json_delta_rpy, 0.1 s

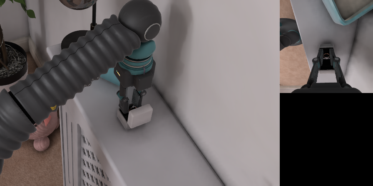R 498 76 49, 0 -1 -100, 100 1 0, 19. Camera 143 -473 835, 37 54 -75, 88 -47 9

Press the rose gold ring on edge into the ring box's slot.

{"arm": {"position": {"x": 0.2, "y": -0.1, "z": -1.5}, "grip": 0.14}}
